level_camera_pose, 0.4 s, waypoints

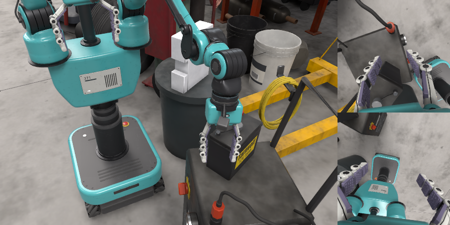R -198 310 639, 0 100 0, -92 0 -40, 116. L 133 565 497, -1 98 -20, -100 -1 -2, 66. Camera 1445, 0 64 77, 100 0 0
R451577410500600500408500460116 L533641374499598480400499498066

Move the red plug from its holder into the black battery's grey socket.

R451578410500600500408500460116 L533656356499597474400500506066
